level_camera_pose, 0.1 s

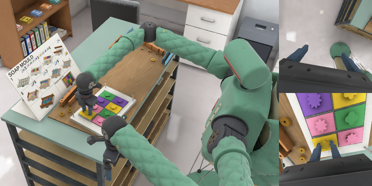R -214 1232 1164, -1 100 0, 85 1 -53, 29. L -43 1026 700, 0 100 0, 32 0 95, 110. Base. Camera 1289, 3 68 73, 100 -5 0
R447808541499600500585501447029 L489756425500600500532500595110 B500500500

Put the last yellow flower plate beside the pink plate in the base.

R447808541499600500585501447020
